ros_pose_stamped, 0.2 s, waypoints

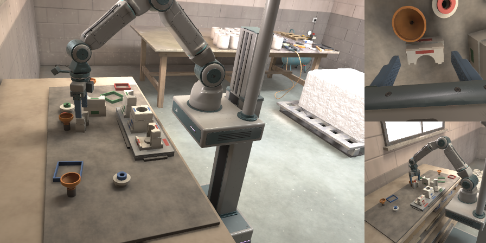R 605 32 92, 0 0 -100, -32 -95 0, 85. Base. Camera 698 1131 614, -38 -81 -45, -92 38 10
pose: {position: {x: 0.6053, y: 0.0324, z: 0.0922}, orientation: {x: -0.987, y: 0.164, z: -0.001, w: 0.000}}
gripper: {position: 0.0852}
base: {forward: 0.0000, left: 0.0000, turn_left: 0.000}

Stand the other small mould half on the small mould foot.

pose: {position: {x: 0.6054, y: 0.0324, z: 0.0690}, orientation: {x: -0.986, y: 0.166, z: 0.002, w: 0.001}}
